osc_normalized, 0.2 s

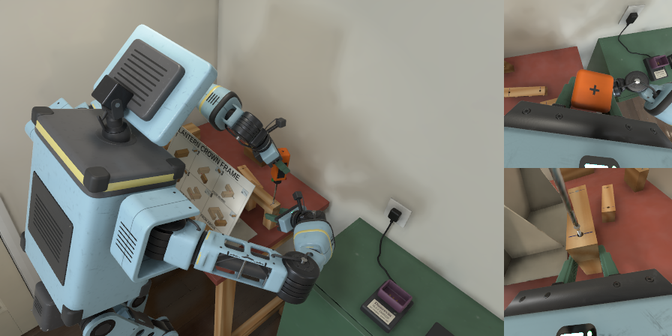R 510 -201 70, 2 86 -50, 100 -2 0, 37. L 522 -198 290, 57 -29 -77, -45 -89 1, 42. Base. Camera -239 -782 1072, 55 52 -65, 73 -67 8

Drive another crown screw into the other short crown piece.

[0.000, 0.000, 0.000, 0.000, 0.000, 0.000, 0.50, 0.001, -0.004, -0.010, 0.000, 0.000, 0.000, 0.42, 0.000, 0.000, 0.000]
